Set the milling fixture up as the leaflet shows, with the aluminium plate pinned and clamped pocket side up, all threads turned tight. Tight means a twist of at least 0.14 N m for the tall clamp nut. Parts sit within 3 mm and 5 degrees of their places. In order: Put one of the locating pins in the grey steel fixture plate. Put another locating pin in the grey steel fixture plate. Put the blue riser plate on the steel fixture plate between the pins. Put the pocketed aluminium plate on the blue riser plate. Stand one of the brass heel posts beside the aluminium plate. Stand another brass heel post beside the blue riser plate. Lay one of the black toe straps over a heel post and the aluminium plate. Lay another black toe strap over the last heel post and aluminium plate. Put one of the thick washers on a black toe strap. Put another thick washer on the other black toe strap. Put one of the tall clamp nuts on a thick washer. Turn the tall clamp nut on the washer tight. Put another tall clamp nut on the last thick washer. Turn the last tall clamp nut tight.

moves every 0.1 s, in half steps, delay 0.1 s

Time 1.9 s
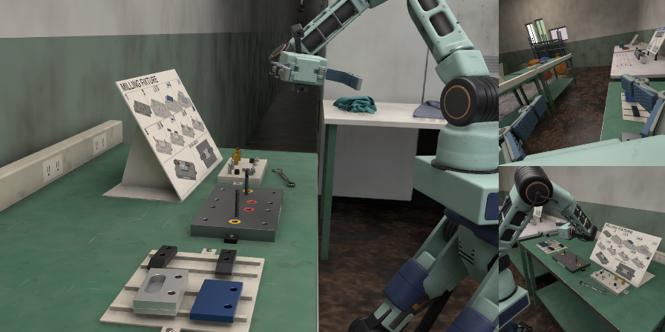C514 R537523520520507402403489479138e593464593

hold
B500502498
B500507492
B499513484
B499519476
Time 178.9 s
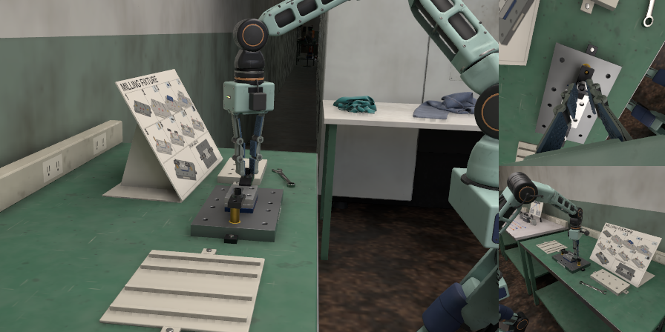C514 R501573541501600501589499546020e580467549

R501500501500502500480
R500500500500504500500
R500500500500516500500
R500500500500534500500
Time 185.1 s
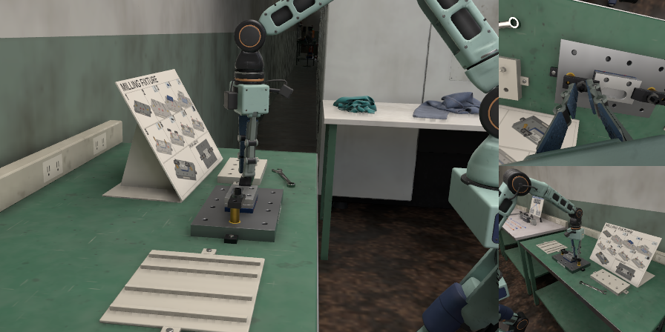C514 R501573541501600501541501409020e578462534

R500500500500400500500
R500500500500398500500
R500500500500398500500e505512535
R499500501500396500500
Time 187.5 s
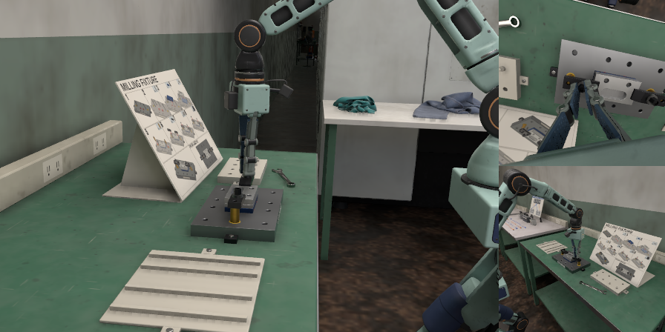C514 R501573541501600500523500403012e578462534

R499502499500606500500
R499502499501606501500
R499502499501606499500
R499502499500608500500
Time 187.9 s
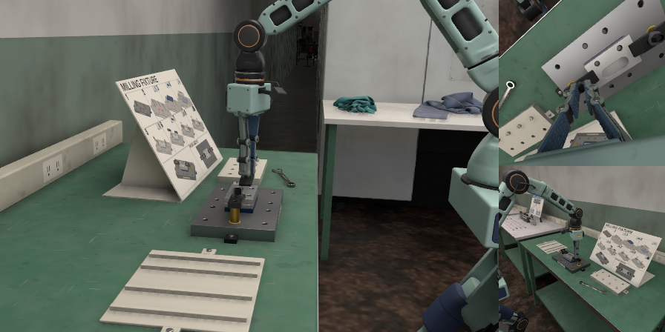C514 R501573541501600500445501417012e577461528

R499502499500606500500
R499502499501608501500
R499502499501606501500
R499502499500604500500
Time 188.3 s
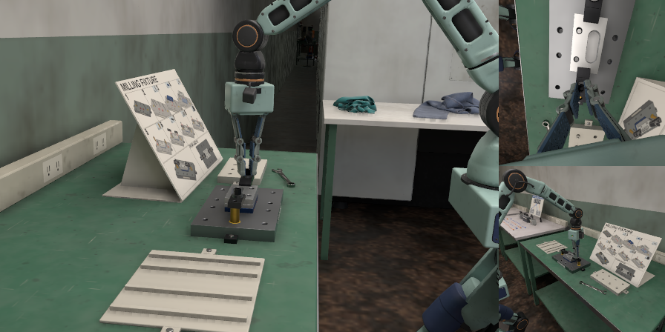C514 R501573541501600500401501484012e576461522

R499502499500588500500
R499502499500572500500e495502490
R499502499500554500500
R499502499500542500500
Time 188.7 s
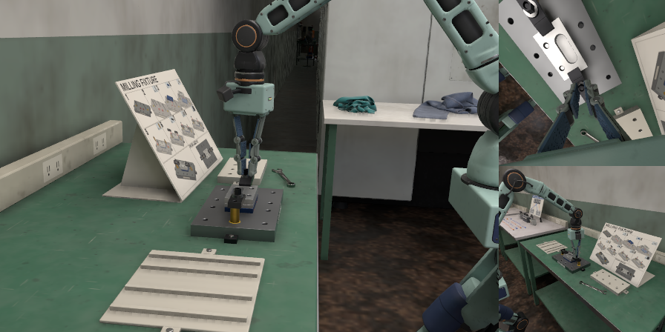C514 R501573541501600500408501539012e575461518

R499502499500530500500
R499502499500522500500
R499502499500514500500
hold
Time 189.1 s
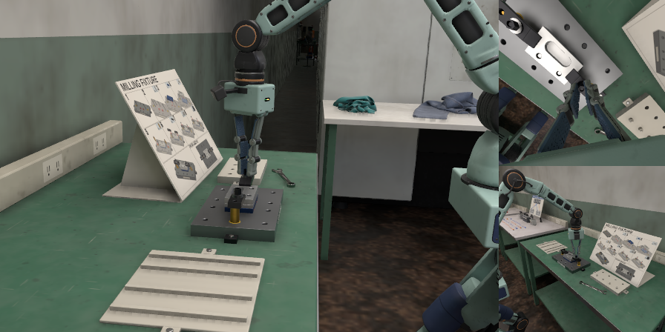C514 R501573541501600501421500561012e574461517

R499502499500504500500
hold
R499502499500502500500
R499502499500502500500
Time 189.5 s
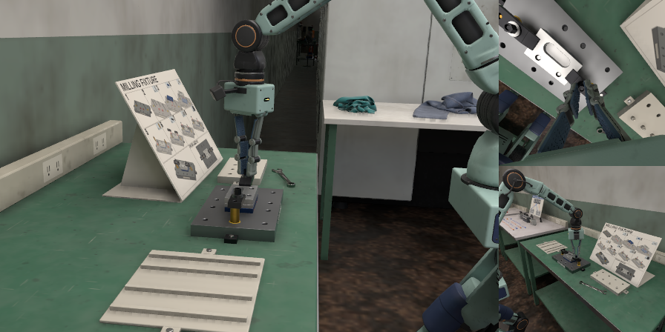C514 R501573541501600501423500564012e574461517

hold
hold
R499502499500510500500
R499502499500518500500
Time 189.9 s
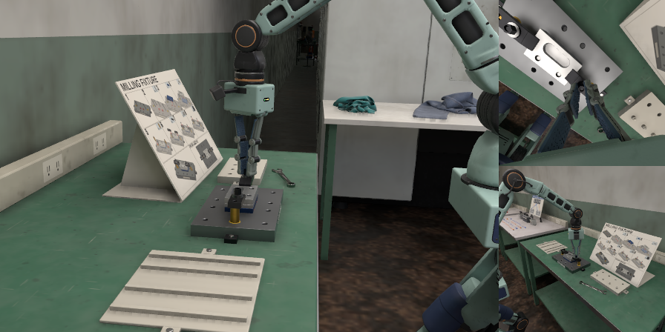C514 R501573541501600501424500564012e574461517

R499502499500522500500
R499502499500522500500
R499502499500514500500
hold
